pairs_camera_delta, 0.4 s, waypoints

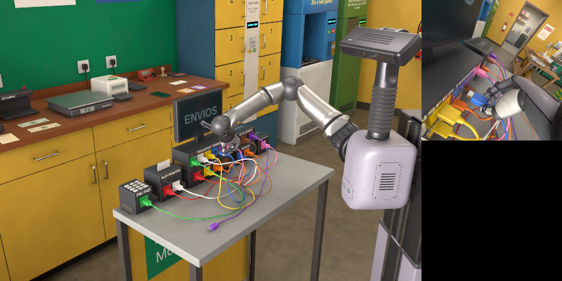R 64 47 1651, -20 77 61, 75 -28 60, 10, tips 13 24 105, 20 50 106, 6 45 106, -9 36 47. Base. Camera 1617, -1 -93 -36

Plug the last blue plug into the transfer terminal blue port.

position x=-16 y=+0 z=+14 rotation rx=-0.9 ry=+1.4 rz=-0.7 grip=-10 thumb thumb_x=+1 thumb_y=+16 thumb_z=-4 index index_x=-2 index_y=-9 index_z=-3 middle middle_x=-1 middle_y=-7 middle_z=-3 ring ring_x=+0 ring_y=-1 ring_z=+0 | base forward=+0 left=+0 turn_left=+0.0
